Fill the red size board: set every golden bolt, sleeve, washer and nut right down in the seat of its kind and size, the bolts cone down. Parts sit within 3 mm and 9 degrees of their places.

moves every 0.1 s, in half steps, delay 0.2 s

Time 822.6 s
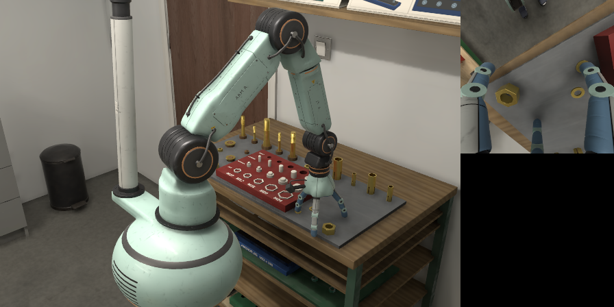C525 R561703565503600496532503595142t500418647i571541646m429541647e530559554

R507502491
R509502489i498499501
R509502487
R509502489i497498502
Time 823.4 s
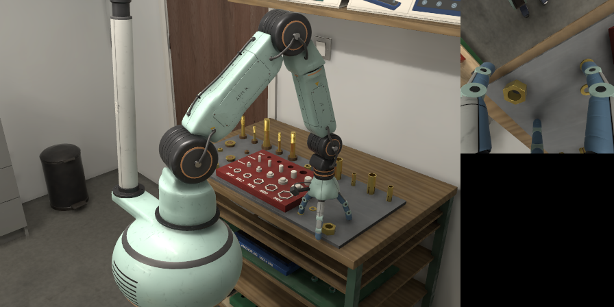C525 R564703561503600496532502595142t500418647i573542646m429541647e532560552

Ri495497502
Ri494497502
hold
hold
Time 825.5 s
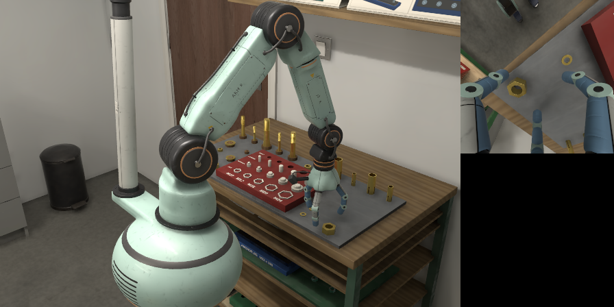C525 R562696564501600499550500587086t500444647i542524647m457525647e526554550

R491500511500522500500t500508500i490494489m511494490
R491500513500522500500t500509499i489494488m511494487
R489500513502522500500t500512494i490495492m510495491
R489500513502522502500t500512490i490495496m509495495
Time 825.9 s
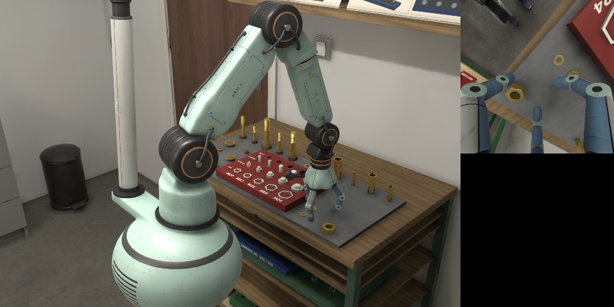C525 R560696566501600499561500579062t500453647i530517637m470517638e525554551

R489500511500524502500t500512488i491495499m509495499
R489500513500524500500t500511491i495497499m505497499
R489500513500524500500t500509495i497498500m504497500
R489500513500524500500t500507498
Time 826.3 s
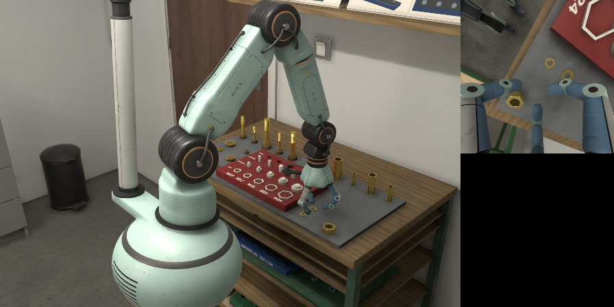C525 R558695568501600499574500567036t500468634i520512633m480512633e524554553

R489500513500524500500t500505500
R489500513500524500500t500504500
R489500511500522500500t500504500
R489500511500522500500
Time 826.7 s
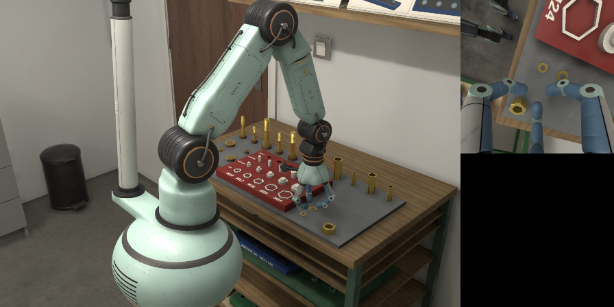C525 R555695571501600499585500552029t500476633i519511633m481511633e523554555

R491500511502522500500
R491500511502520500500
R491500511500518502500
R493500511500518502500
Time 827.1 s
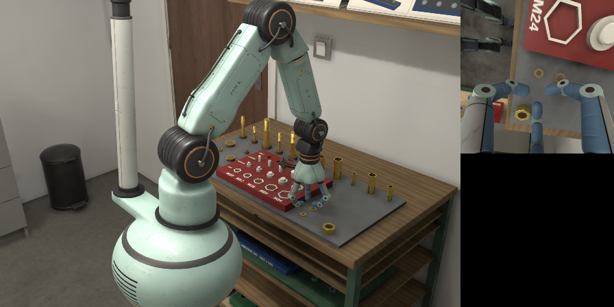C525 R553695573501600499593500538027t500478633i519511633m481510633e522554556

R493500509500516500500
R494500506500514500500
R494500506500512500500
R494500506500510500500
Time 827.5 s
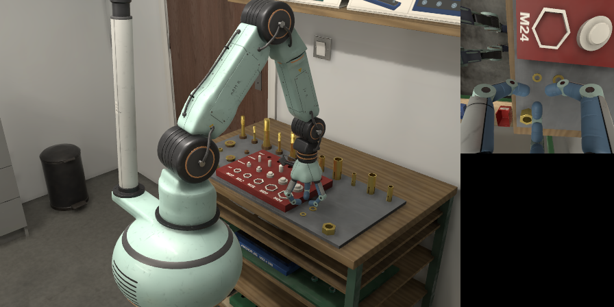C525 R552695575500600499596500526027t500478633i519511633m481510633e521554557

R496500504500508500500
R498500502500506500500
R498504502
R500516502
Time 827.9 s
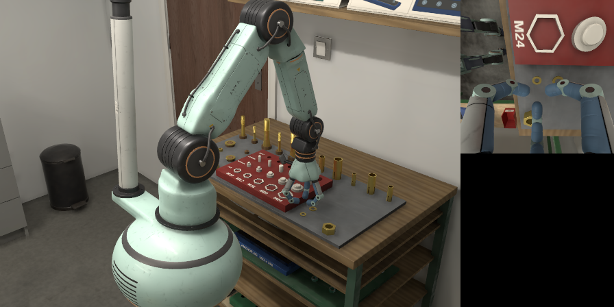C525 R551695576500600499598500520027t500478633i519511633m481510633e521554557

R500528500
R500530500
R500526500
R500520500
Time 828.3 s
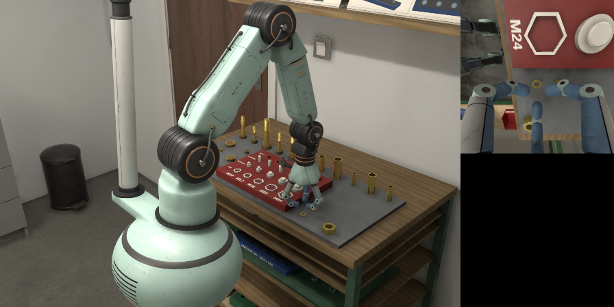C525 R551700577500600499598500520027t500478633i519511633m481510633e524557560

R500514500
hold
hold
Rt500499500i501500500m499501500
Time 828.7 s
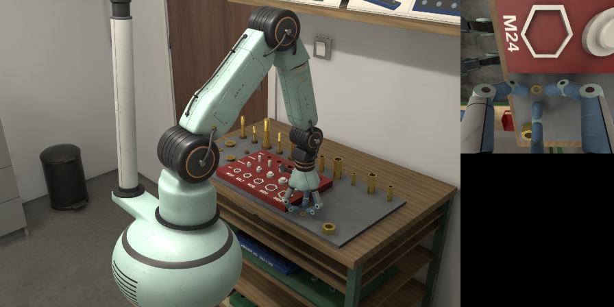C525 R551703577500600499598500520027t500478633i519511633m481510633e526559561

R500504498
R500508496
R500510496t500499500
R502512498
R502512500
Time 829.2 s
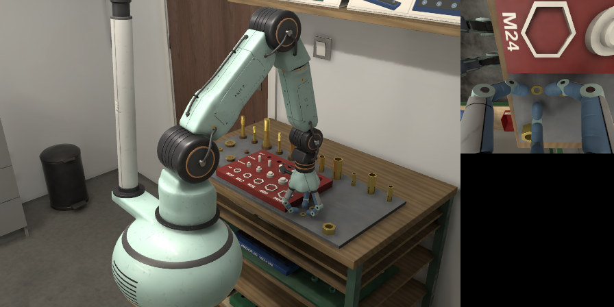C525 R551705576500600499598500520029t500477633i520511633m480511633e526560561

R500512500
R500510500
R500508500
R500500500i500501500
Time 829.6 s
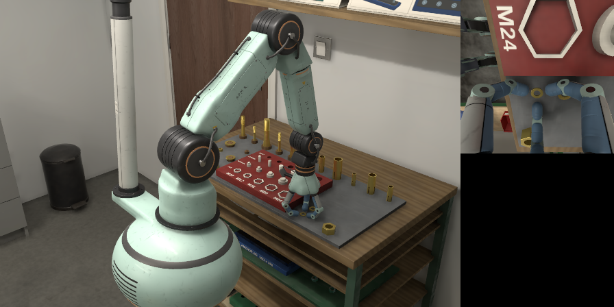C525 R551707576500600499598500520029t500477633i520511632m480511633e528562562

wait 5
Rt500505500i496497500m505497500
hold
Rt500505500
R500502500t500504500i496498500m505497500
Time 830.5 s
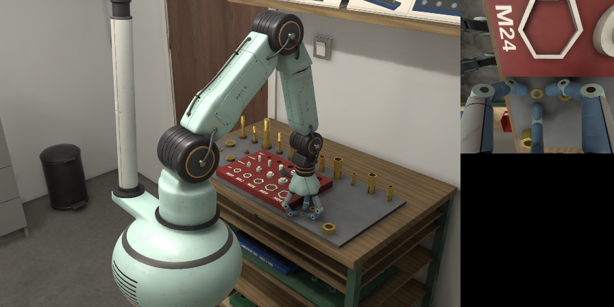C525 R551707576500600499598500520026t500479633i518511633m482510633e528562562

Rt500503500i496498500m505497500
Rt500503500i496498500
Rt500504500i496498500m505497500
R500504500t500504500i496498500m505497500
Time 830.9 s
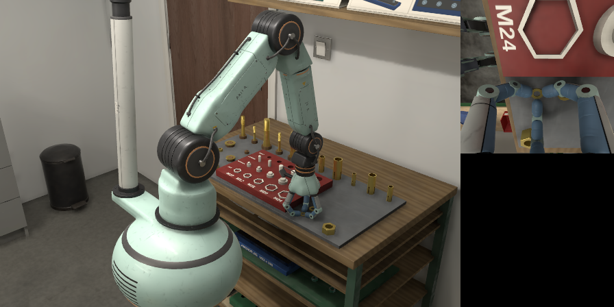C525 R551707576500600499598500520015t500484633i514508633m487507633e528562562

Rt500501499i497499498m503498498
R500504500t500503497i495497496m505497496
R500502500m505497495
Rm505497496
